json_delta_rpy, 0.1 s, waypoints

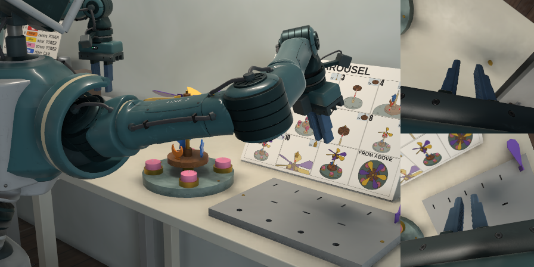R 487 -389 150, 38 -4 -92, -12 -99 0, 14. L 360 226 176, 0 0 -100, -34 94 0, 25. Base. Camera -450 -1049 496, 64 71 -29, 74 -67 -1

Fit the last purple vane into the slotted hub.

{"right": {"position": {"x": 6.0, "y": -33.3, "z": -13.7}, "rotation": {"roll": -0.5, "pitch": 0.0, "yaw": -1.1}}, "left": {"position": {"x": 0.2, "y": -0.4, "z": -0.1}, "rotation": {"roll": 0.3, "pitch": -0.3, "yaw": 0.0}, "grip": 0.24}, "base": {"forward": 0.0, "left": 0.1, "turn_left": 0.0}}
